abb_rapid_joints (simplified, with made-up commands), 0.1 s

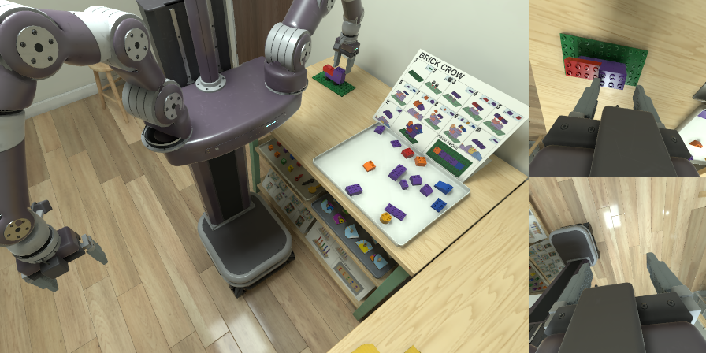R joints 60 11 41 94 0 34 -60, 237 -498 237, 0 0 -100, 0 -100 0, 94. L joints 113 59 21 60 0 40 -17, -136 649 106, 0 0 -100, 100 10 0, 58. Torso joints 795. Base. Camera 654 -273 866, -51 32 -80, 55 83 -2
T_ROB_R: MoveAbsJ [60.1,11.0,41.4,93.5,-0.1,34.2,-60.1], v10, fine, tool0;
T_ROB_R: g_MoveTo 94.0;
T_ROB_L: MoveAbsJ [113.0,58.8,20.6,60.5,-0.1,40.0,-17.3], v10, fine, tool0;
T_ROB_L: g_MoveTo 58.1;
Set_torso [795.4];
Set_base [0.0,0.0,0.0];

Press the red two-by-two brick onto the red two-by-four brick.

T_ROB_L: MoveAbsJ [109.3,49.6,26.1,70.7,0.0,33.7,-15.7], v500, fine, tool0;
